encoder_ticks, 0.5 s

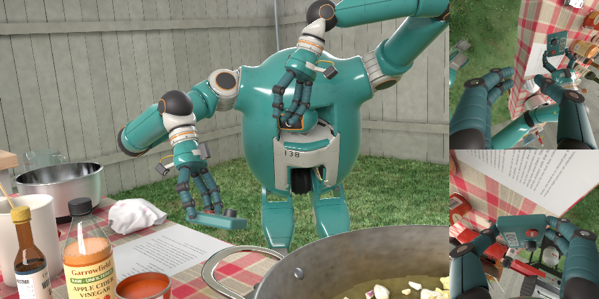R joints 67 64 -19 103 -113 84 58, 611 -265 97, 43 22 -88, -87 34 -35, 74, tips 0 -49 145, 12 42 147, -12 42 147. L joints 145 51 -88 106 -68 58 46, 460 -84 260, 17 -43 -89, 74 -54 40, 32, tips 0 25 145, 12 -24 147, -12 -24 147. Torso joints 370. Camera 1466 -148 401, -98 -7 -20, -6 99 -9
2805,2775,1826,3218,762,3004,2703,74,0,-49,145,12,42,147,-12,42,147,3696,2624,1043,3250,1270,2708,2577,32,0,25,145,12,-24,147,-12,-24,147,370

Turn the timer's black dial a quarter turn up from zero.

2626,2922,1929,3395,710,2880,2601,59,0,-20,141,12,19,143,-12,20,143,3682,2503,983,3323,820,2584,3369,33,0,26,146,12,-25,147,-12,-25,147,368
